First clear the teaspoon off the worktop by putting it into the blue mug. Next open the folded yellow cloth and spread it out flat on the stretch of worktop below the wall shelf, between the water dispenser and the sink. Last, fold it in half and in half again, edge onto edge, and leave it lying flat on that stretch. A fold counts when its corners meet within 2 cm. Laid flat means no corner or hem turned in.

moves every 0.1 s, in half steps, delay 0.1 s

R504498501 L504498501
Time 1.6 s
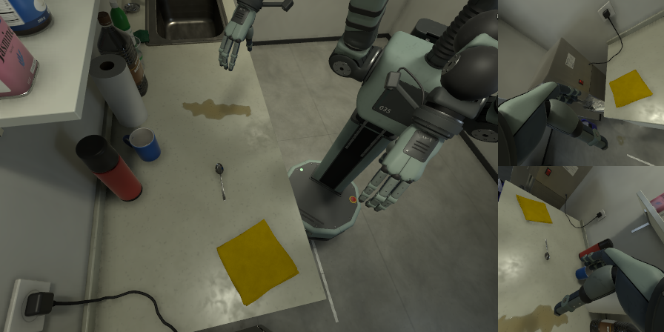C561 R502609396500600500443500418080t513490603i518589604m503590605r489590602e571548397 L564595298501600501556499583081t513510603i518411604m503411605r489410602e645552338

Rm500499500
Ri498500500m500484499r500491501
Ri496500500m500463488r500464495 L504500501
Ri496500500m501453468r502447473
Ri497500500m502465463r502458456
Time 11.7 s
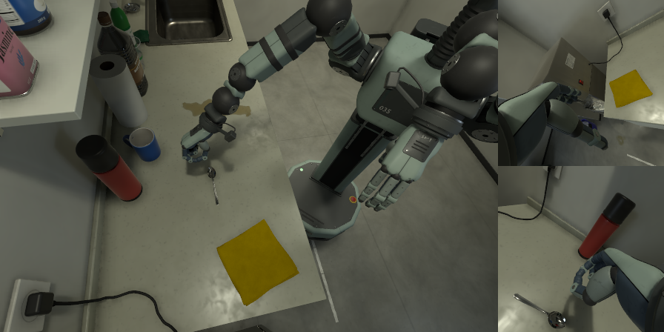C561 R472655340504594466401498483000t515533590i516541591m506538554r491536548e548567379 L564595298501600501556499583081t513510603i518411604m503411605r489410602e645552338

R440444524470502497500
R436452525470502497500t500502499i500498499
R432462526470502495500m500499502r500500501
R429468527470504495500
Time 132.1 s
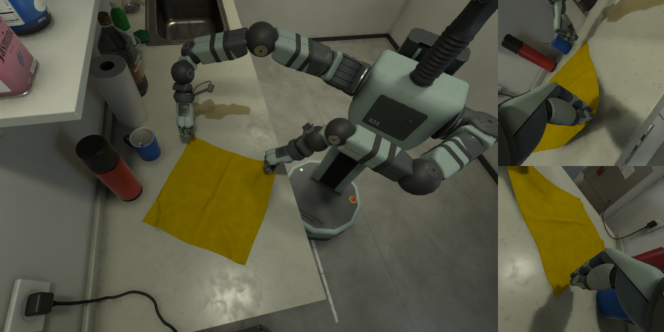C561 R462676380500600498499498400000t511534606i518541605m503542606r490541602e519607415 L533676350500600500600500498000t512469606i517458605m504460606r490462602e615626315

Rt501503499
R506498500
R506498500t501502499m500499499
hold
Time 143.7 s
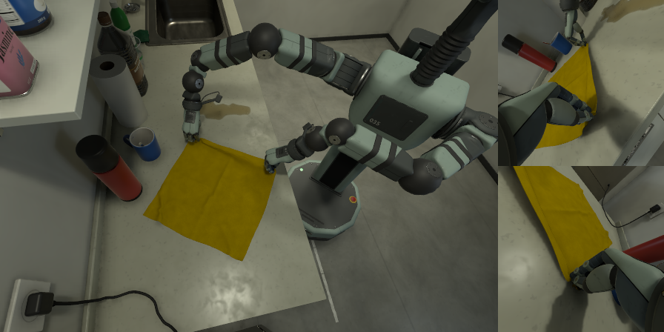C561 R465686382500600499485499401000t512538603i519540605m503539605r489538602e521605408 L533676350500600500600500498000t512469606i517458605m504460606r490462602e615626315

R503474497m501497498
R505466497i497492496m501496498
R507460498
R507462498
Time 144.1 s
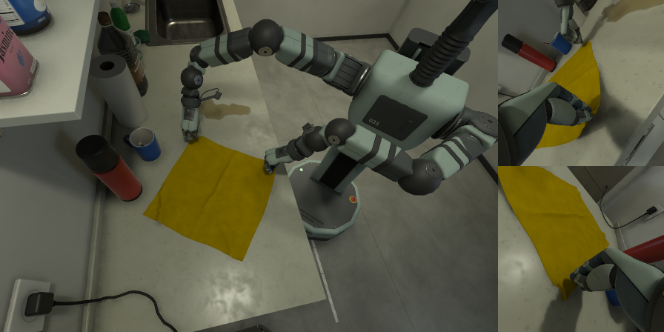C561 R465681382500600499485499401000t511540603i517539604m503540605r489538602e522602408 L533676350500600500600500498000t512469606i517458605m504460606r490462602e615626315

R503466497t503507497i501496498m500498498r500504500
R502480499t504507498
Rt504508497
Rt502501500i499498500m501499500
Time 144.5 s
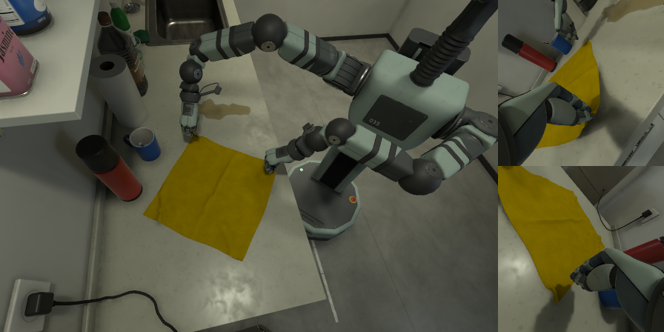C561 R465676381500600499485499401000t511541603i518540604m503541605r490541602e523599409 L533676350500600500600500498000t512469606i517458605m504460606r490462602e615626315

Rt501497500i499500500m501500500
Ri500500501
hold
Rt500498500m499500500
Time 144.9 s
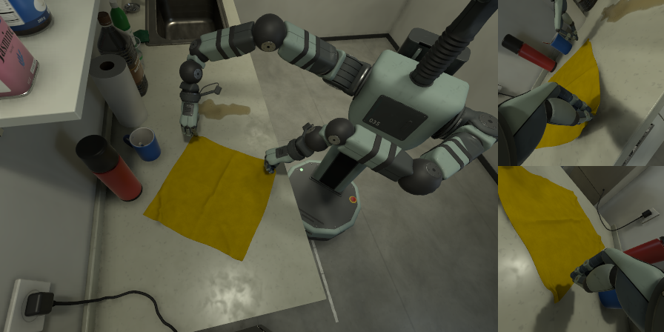C561 R465676381500600499485499401000t511540602i519542606m503541605r489542602e523599409 L533676350500600500600500498000t512469606i517458605m504460606r490462602e615626315

R508506502500502502500t500494501i501504501m499505501r500504501
R510512502500506502500t500486501i502512502m499513501r500510501
R511516505502506500500t500480501i502518501m499514501r500513500
R511516505502506500500t500484501i501516501m500513500
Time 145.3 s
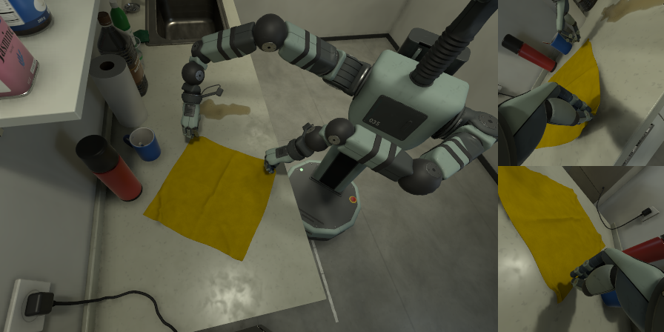C561 R466678381499600499482499402004t511531603i520546607m502549606r489548603e524598408 L533676350500600500600500498000t512469606i517458605m504460606r490462602e615626315

R509518504t500491501r500508500
R508522502500502500500t501497501i498505499r500505500
R506524501m501501500
R504522501i499500499
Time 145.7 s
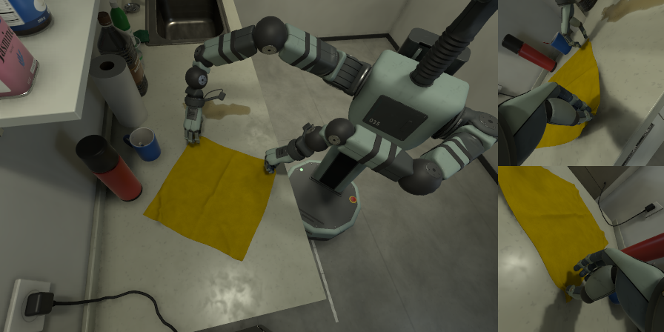C561 R467682382499600500480499402028t511519604i519559606m502559606r489558602e524599406 L533676350500600500600500498000t512469606i517458605m504460606r490462602e615626315

R504512501t501501500
Ri499499499m500500499
hold
hold
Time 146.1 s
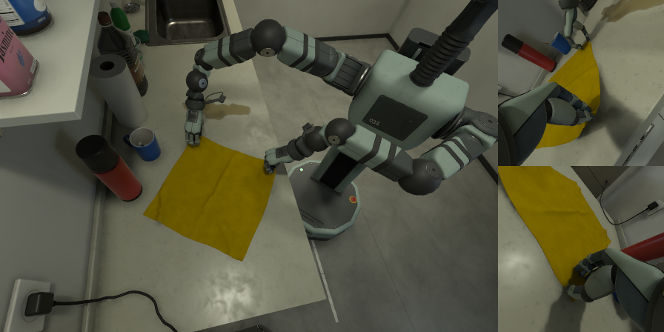C561 R467685382499600500480499402027t512519604i518559605m503559606r489559602e523600406 L533676350500600500600500498000t512469606i517458605m504460606r490462602e615626315

hold
hold
R502502500
R502504500
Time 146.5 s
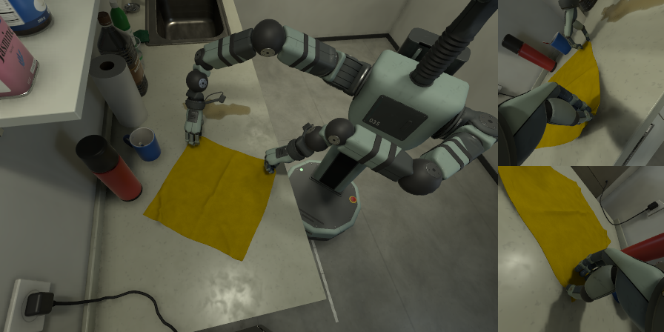C561 R467685382499600500480499402026t512520604i518558605m503559605r489559602e523600406 L533676350500600500600500498000t512469606i517458605m504460606r490462602e615626315

R504504501
R504504501
R504504501
R504504501t501503500i500499500r500497500
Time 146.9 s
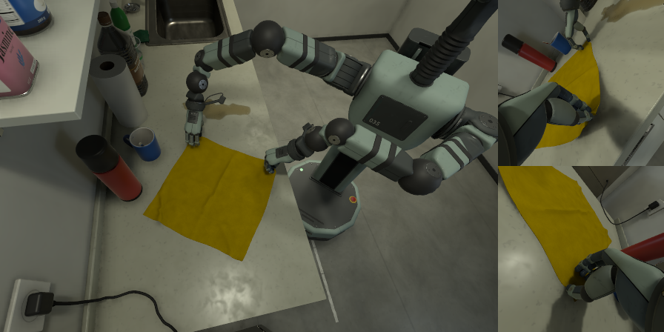C561 R467686382499600500480499402026t512519604i518558605m503559605r489559602e522601406 L533676350500600500600500498000t512469606i517458605m504460606r490462602e615626315

Rt501508499i500497500m500498500r500495500
Rt502513497i500494499m500497499
Rt502514496i500493498m500496499r500497500
Rt501510497m500496499r500498500
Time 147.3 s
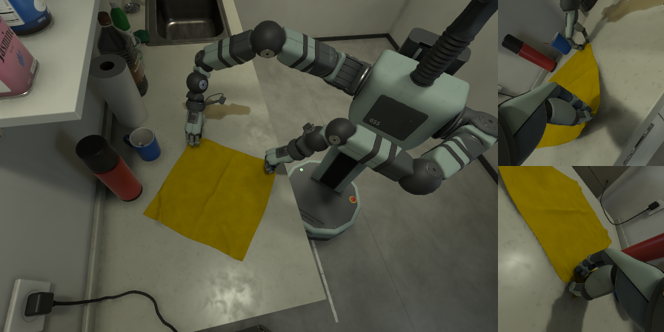C561 R467686382499600499480499402014t513528603i517554604m503557604r489554602e522601406 L533676350500600500600500498000t512469606i517458605m504460606r490462602e615626315

Rt500505499i500496500r500498500
Rr500498500
Rt500502500i500498500m500499501r500498500
Rt500503499i500497499m500498500r500497500
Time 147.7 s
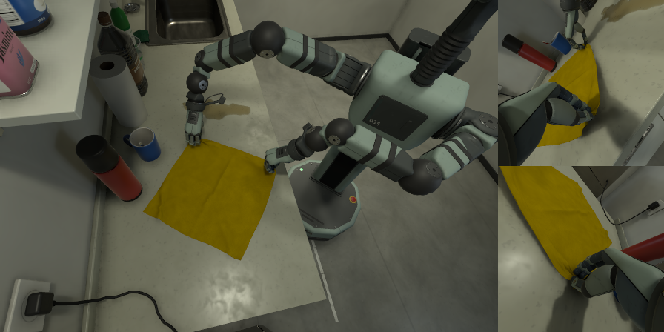C561 R467686382499600499480499402004t514535601i517550604m503553603r489552602e522601406 L533676350500600500600500498000t512469606i517458605m504460606r490462602e615626315

Rm500497500
Ri500497500r500498500
hold
R504498501500500500500t500503499m500499500r500499500
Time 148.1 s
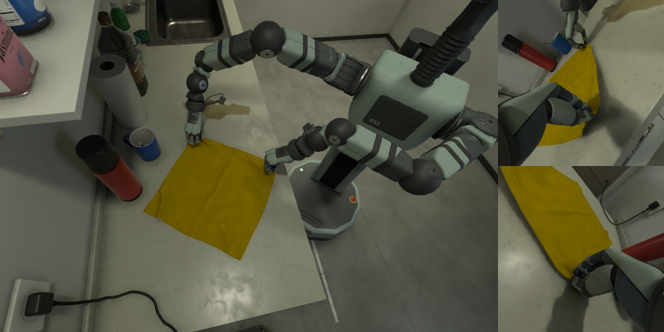C561 R467686382499600499480499402001t514536601i518549604m503551604r489549602e522602406 L533676350500600500600500498000t512469606i517458605m504460606r490462602e615626315

R502488500i500496499m500498500r500498500
R502474499t500504500
R505464497
R505462497t500504499i499496499m500499500r500499500
